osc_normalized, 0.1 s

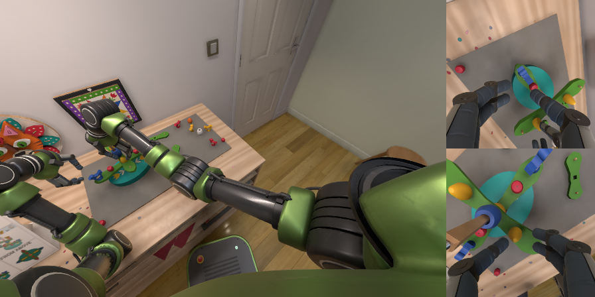R 563 310 191, 0 -5 -100, -13 -99 5, 35, tips 0 -26 146, 12 26 147, -12 25 147. L 503 448 211, 26 -3 -97, 96 -9 26, 28, tips 0 23 146, 12 -23 147, -12 -23 147. Base. Camera 106 -15 718, 58 -16 -80, -26 -97 0

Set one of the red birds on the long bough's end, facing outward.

[-0.018, -0.178, 0.000, 0.008, -0.004, 0.007, 0.44, 0.000, 0.000, 0.000, 0.000, 0.000, 0.000, 0.000, 0.000, 0.000, 0.035, -0.128, 0.000, 0.010, 0.004, -0.016, 0.55, 0.000, 0.000, 0.000, 0.000, 0.000, 0.000, 0.000, 0.000, 0.000, 0.000, 0.000, 0.000]
